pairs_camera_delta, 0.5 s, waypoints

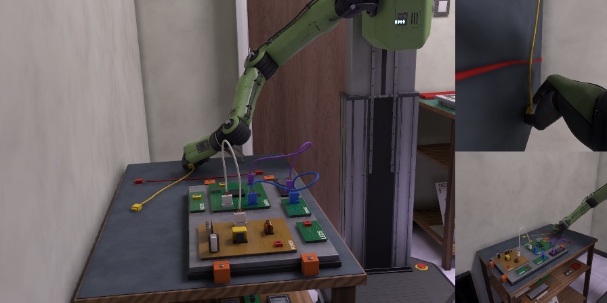R -119 46 1623, -28 41 87, -92 14 -36, 4, tips 15 33 124, 15 62 125, 7 43 66, -10 41 58. Base. Camera 1271, -5 -96 -27

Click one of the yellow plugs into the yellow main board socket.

position x=-2 y=-35 z=-10 grip=-4 thumb thumb_x=+2 thumb_y=+18 thumb_z=-7 index index_x=+3 index_y=-18 index_z=-7 middle middle_x=+0 middle_y=+1 middle_z=-3 ring ring_x=+0 ring_y=+1 ring_z=-1
